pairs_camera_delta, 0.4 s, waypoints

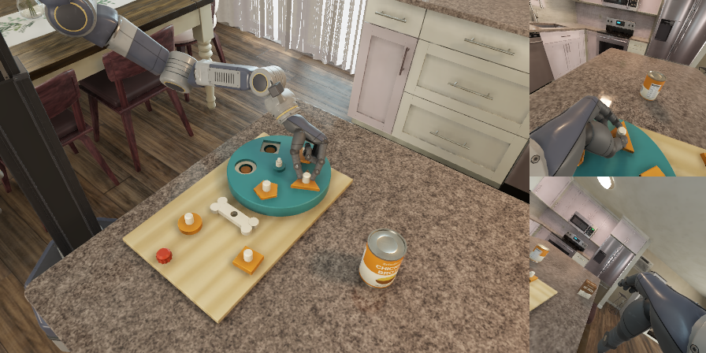R -431 58 622, 54 81 24, 59 -16 -79, 96, tips 15 -12 123, 21 106 124, 4 106 125, -13 107 122, -28 104 102. L 98 -6 916, -10 99 1, -99 -10 7, 6, tips 16 -31 124, 16 -59 126, 7 -45 63, -10 -43 56, -22 -42 51. Base. Camera 720, 0 -70 -71

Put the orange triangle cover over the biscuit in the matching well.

R: position x=+0 y=+0 z=+0 | L: position x=+1 y=+2 z=+3 grip=-6 thumb thumb_x=+1 thumb_y=-9 thumb_z=-3 index index_x=+1 index_y=+9 index_z=-3 middle middle_x=+0 middle_y=+0 middle_z=+0 ring ring_x=+0 ring_y=+0 ring_z=+0 little little_x=+0 little_y=+0 little_z=+0 | base forward=+0 left=+0 turn_left=+0.0
